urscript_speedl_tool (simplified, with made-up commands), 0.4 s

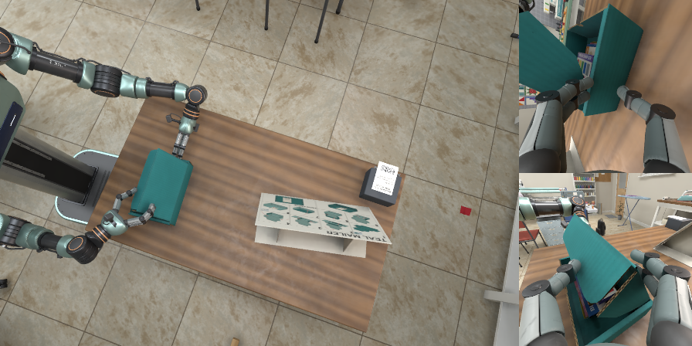R -405 1151 195, 66 23 71, 74 -5 -67, 71, tips 0 -45 145, 12 43 147, -12 44 147. L -318 1262 399, -36 51 -78, -6 82 57, 36, tips 0 26 145, 12 -25 147, -12 -30 147. Base. Camera 1327, 0 97 24, 100 1 0

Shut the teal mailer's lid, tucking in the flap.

right: speedl(in_tool([-0.008, -0.002, 0.002, 0.00, 0.00, -0.02]), a=5)
right: rq_move(114)
right: set_thumb([0.000, 0.000, 0.000])
right: set_index([0.000, 0.000, 0.000])
right: set_middle([0.000, -0.003, -0.003])
left: speedl(in_tool([0.000, 0.000, 0.000, 0.00, 0.00, 0.00]), a=5)
left: rq_move(213)
left: set_thumb([0.000, 0.000, 0.000])
left: set_index([0.000, 0.000, 0.000])
left: set_middle([0.000, 0.008, -0.005])
set_base([0.000, 0.000, 0.000])
